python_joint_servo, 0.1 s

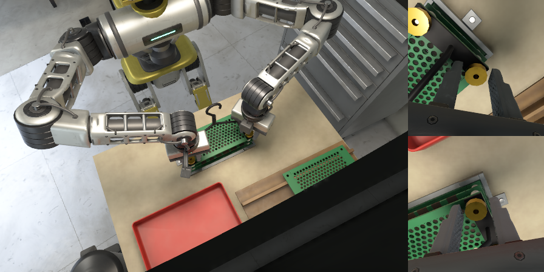R joints 110 25 -111 104 105 -74 84, 410 -68 84, 0 0 -100, -18 -98 0, 34. L joints 97 39 -96 109 94 -87 -168, 410 130 83, 0 1 -100, 85 53 1, 34. Torso joints 349. Base. Camera 705 -120 850, -41 14 -90, 43 90 -5
right.servo_j([1.924, 0.428, -1.946, 1.813, 1.840, -1.290, 1.464])
right.gripper.move(0.034)
left.servo_j([1.694, 0.674, -1.678, 1.905, 1.647, -1.515, -2.929])
left.gripper.move(0.034)
torso.move(0.349)
base.move(0.000, 0.000, 0.000)

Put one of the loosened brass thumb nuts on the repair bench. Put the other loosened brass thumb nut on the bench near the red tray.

right.servo_j([1.923, 0.429, -1.945, 1.813, 1.839, -1.291, 1.466])
left.servo_j([1.693, 0.674, -1.677, 1.905, 1.646, -1.515, -2.931])
